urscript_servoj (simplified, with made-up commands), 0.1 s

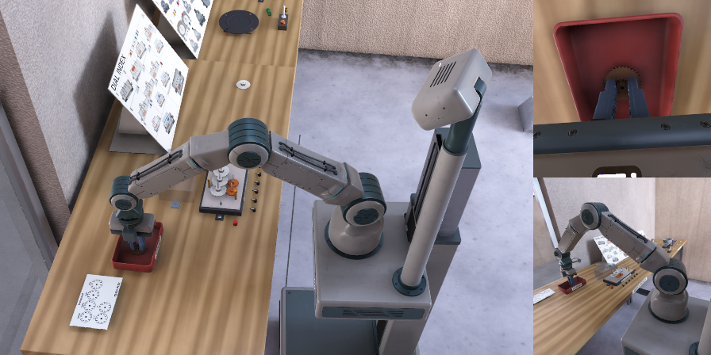R joints -8 46 -5 80 4 55 -83, 660 55 21, -1 0 -100, -100 8 1, 14. Torso joints 486. Base. Camera 309 1080 1489, 0 -66 -75, -100 -2 2
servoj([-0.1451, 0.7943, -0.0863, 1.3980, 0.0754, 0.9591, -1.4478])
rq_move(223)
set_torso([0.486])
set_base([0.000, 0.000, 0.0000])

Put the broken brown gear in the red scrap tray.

servoj([-0.1451, 0.7954, -0.0861, 1.3986, 0.0754, 0.9574, -1.4477])
rq_move(188)
set_base([0.000, 0.000, 0.0003])
